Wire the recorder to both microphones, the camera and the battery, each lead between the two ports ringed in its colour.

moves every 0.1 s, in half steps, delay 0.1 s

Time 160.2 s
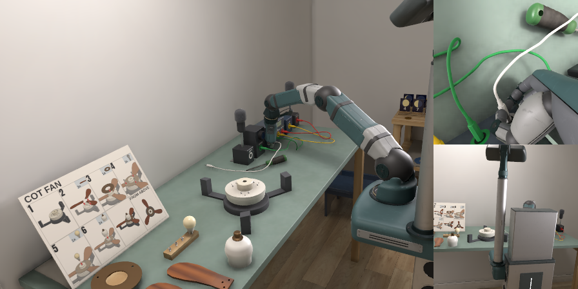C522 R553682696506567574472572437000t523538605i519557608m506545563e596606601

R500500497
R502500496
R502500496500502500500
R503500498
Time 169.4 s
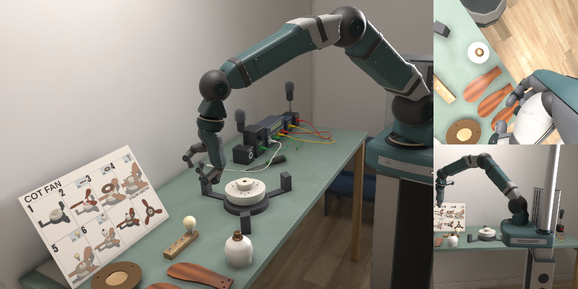C522 R477610471428567519557572461015t517526607i517569608m506543574e578532497

R500500503 B501500503
B508500493
B520500481
R496502495 B533499468
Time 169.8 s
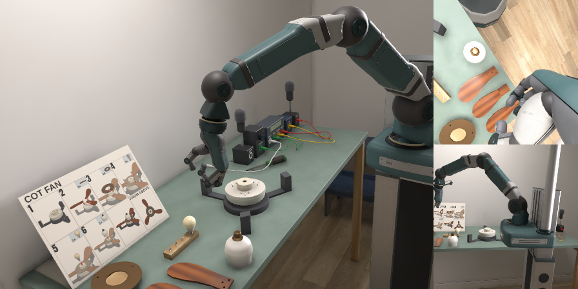C522 R478610468428567518557573462015t517526607i517569608m506543574e578532495

R495504496 B545498457
B554497449
R497500502500502500500 B560497445
B563497442
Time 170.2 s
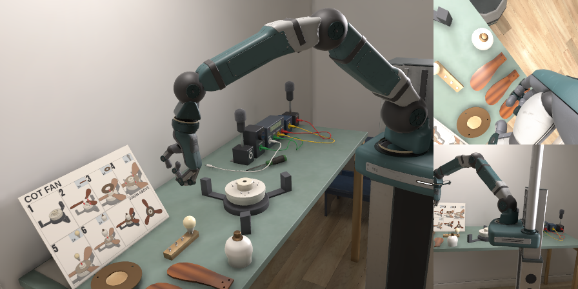C522 R459610476430567526553573456015t517526607i517569608m506543574e562532491

B563497442
B559497444
B554497450
B545498458
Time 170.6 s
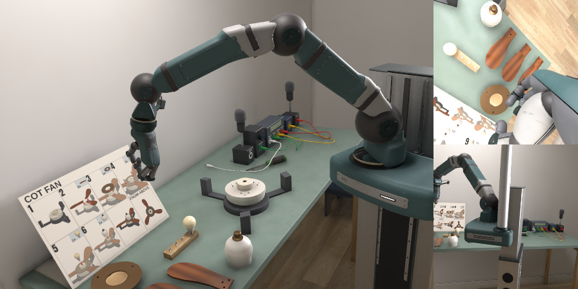C522 R434610490436567538544573447015t517526607i517569608m506543574e538532487

R502500499 B534499469
B521499481
hold
R504496499
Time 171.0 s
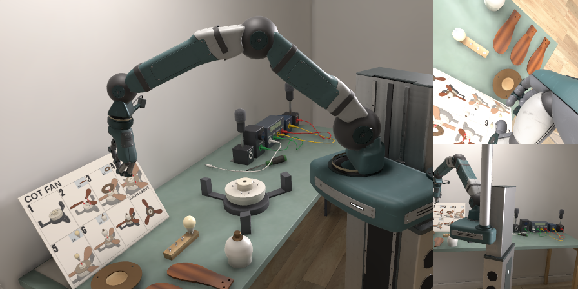C522 R420611500440567545538572443015t517526607i517569608m506543574e524532487

hold
hold
hold
hold
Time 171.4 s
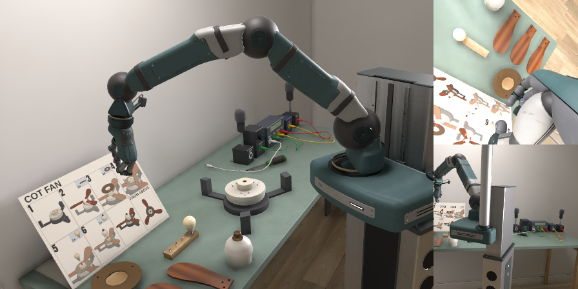C522 R420610499440567544538572443015t517526607i517569608m506543574e524532486

hold
R500500500
hold
hold
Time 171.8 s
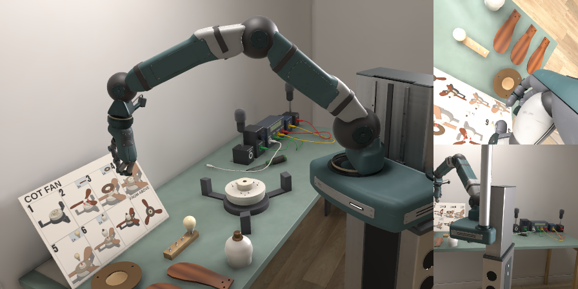C522 R420610500440567545538572443015t517526607i517569608m506543574e524532486

R501490504500504500500t500498500i500501500
R501482514498508501500
R502484536495522504500
R503496558494536505500
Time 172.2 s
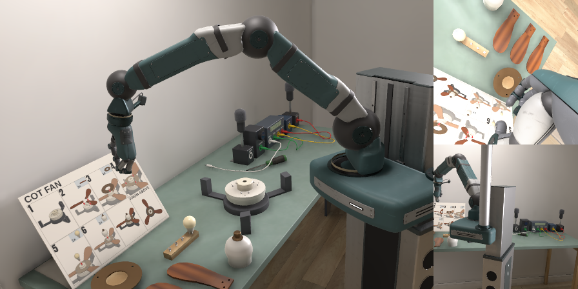C522 R420608501441567546536572441017t517524607i517569608m506543574e524531487

R506508578490548507500
R506520588489558508500
R510524590487562510500
R513528590487562512500
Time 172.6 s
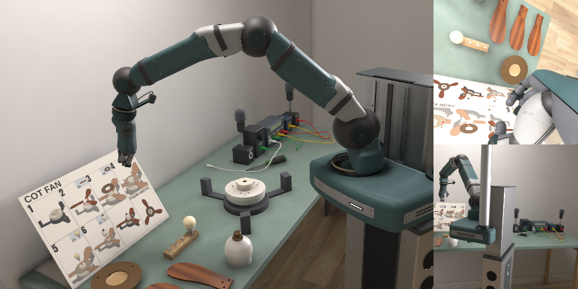C522 R422610516456568559510569429017t517524607i517570608m506543574e524532492

R516530591487562512500
R516530588487562512500
R516530588485562514500
R519530588485562514500
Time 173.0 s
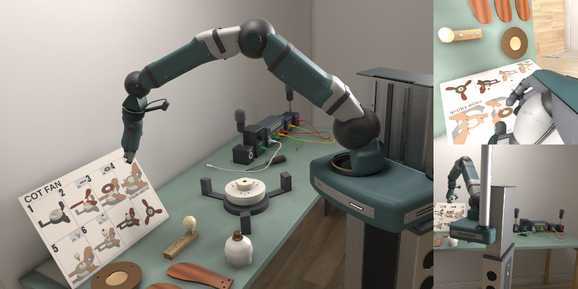C522 R426616536480571567470561426017t517524607i517570608m506543574e524534500

R524532587484562515500
R524534587485562516500
R525532586485562516500
R527532585483562518500
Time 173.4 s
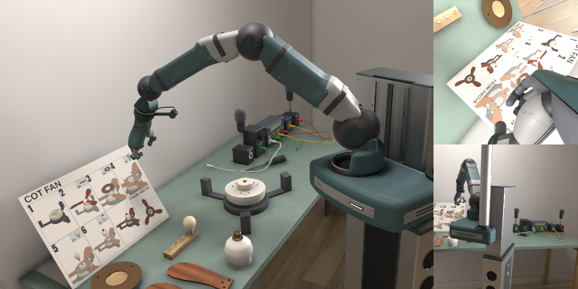C522 R431623554502578563433548443017t517524607i517570608m506543574e524537508

R528532587484562519500
R530534585484562519500
R532534586484560519500
R534532585483560520500
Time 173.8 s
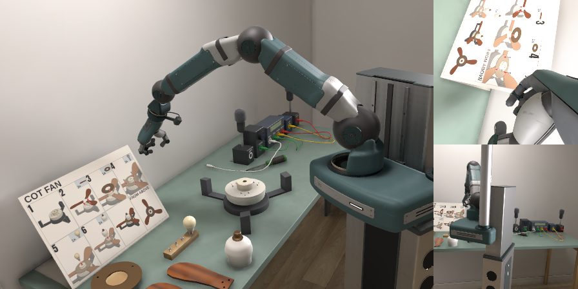C522 R438631572517586547408532476017t517524607i517570608m506543574e525540517

R537534585484560522500
R538534584485560524500
R540536583485558524500
R541536584485558524500
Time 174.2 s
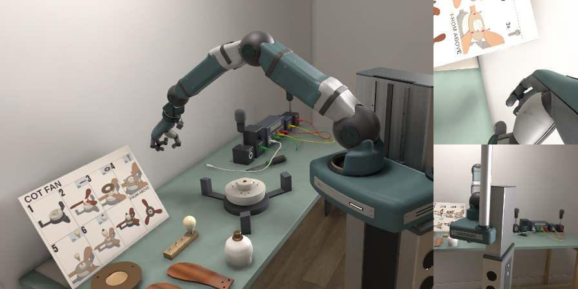C522 R445638589520594527403516517018t517524607i517570608m506543574e527544526

R544538585485558524500
R547538582485556526500
R549538581488556527500
R549538581488554527500
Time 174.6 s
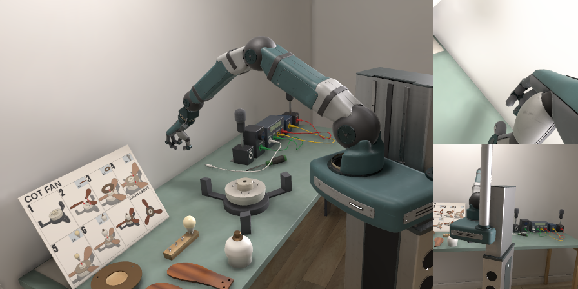C522 R454647606510599509417504555018t517524607i517570608m506543574e530549535

R552542581486554528500
R554542577487552530500
R555544576489552528500
R558544577489550528500
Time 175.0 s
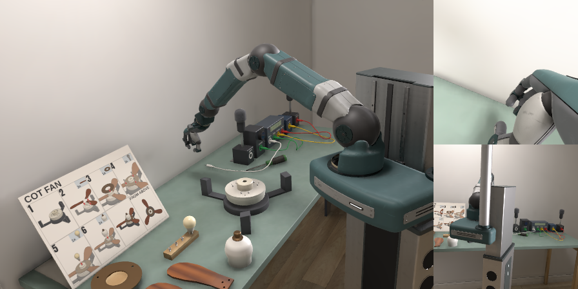C522 R464655622491600499445496584018t517524607i517570608m506543574e534556543

R560548575490548530500
R560552573492548529500
R562556571492546529500
R564558567493542528500
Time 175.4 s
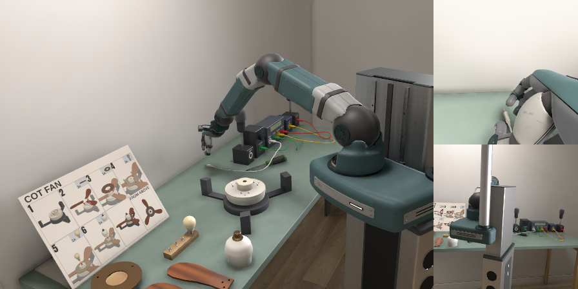C522 R475665638469595498480496598018t517524607i517570608m506543574e539565552

R557560559495536524500
R549558548496528518500
R533548530497518512500
R518534514499510506500
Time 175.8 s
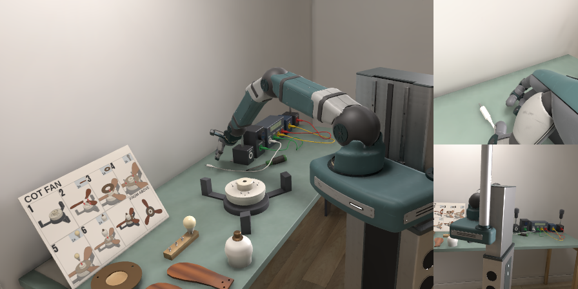C522 R486678650453588504507499600018t517524607i517570608m506543574e544578558

R508516507
R504504502
hold
R500500500
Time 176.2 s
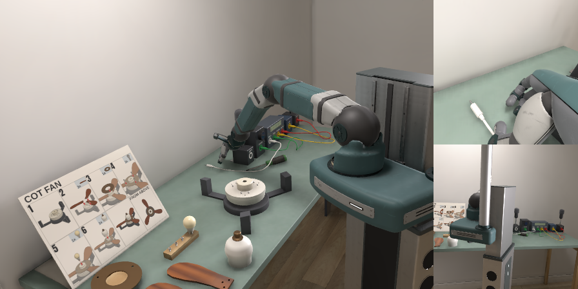C522 R488682652451587506512500599018t517524607i517570608m506543574e545582560

R500500500500500500500
R497500500
R487500502500498500500
R472504506500496500500
R453512511500494500500
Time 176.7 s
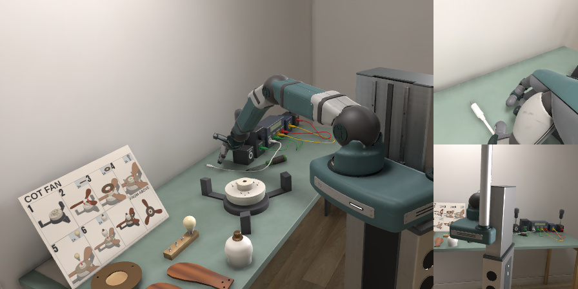C522 R487682653451587505511500599018t517524607i517570608m506543574e544583559

R441522515500494500500
R456530511501496502500
R476532505501498502500
R488528501
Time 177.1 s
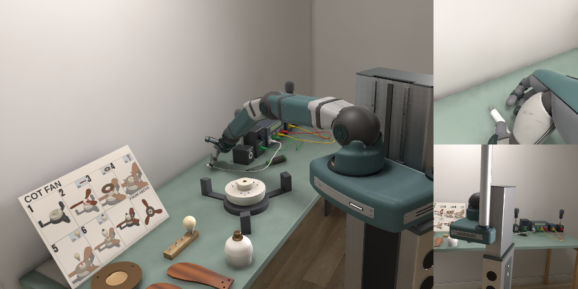C522 R477687655451587503507500600018t517524607i517570608m506543574e541597558

R496524501
R500514500
hold
Ri500501500
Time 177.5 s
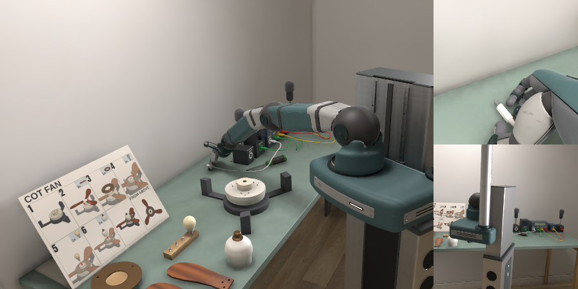C522 R476691655450587503507500600017t517524606i517569608m506543574e541605558

hold
hold
Ri499501500
R500500500t500505500i500495500
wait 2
Ri501495500
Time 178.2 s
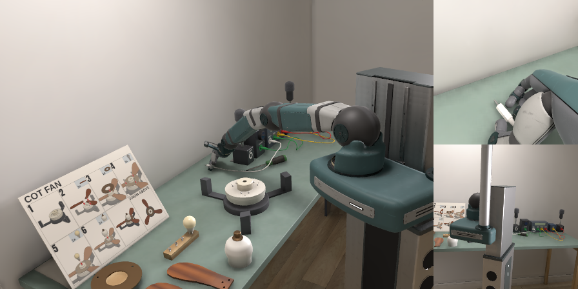C522 R476691655450587503507500600012t518527606i517566608m506543574e541605558

Ri501495500
Rt500502500i501495500
Rt500503500i500495500
Rt500504500i500495500
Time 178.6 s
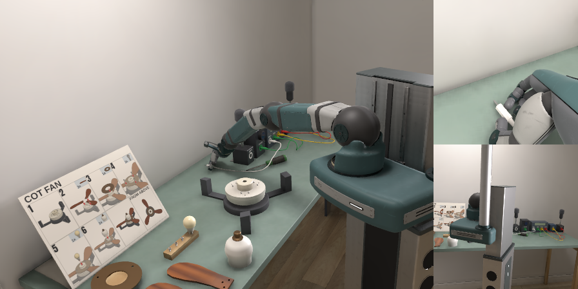C522 R476691655450587503507500600007t518530606i518561608m506543574e541604558

Rt500504500i500495500
Ri501495500
Rt500503498i501496497m500500499
Rt501509495i502491494m500500497
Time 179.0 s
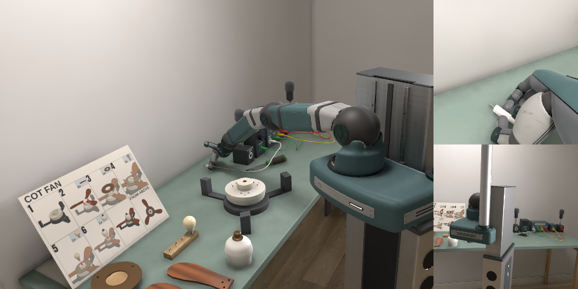C522 R476691655450587503507500600002t518533607i519557609m506543574e541604558

Rt502513492i503488491
Rt501508496i501492495m500500497
Rt501504498i501495497m500500497
R500494500m500500497
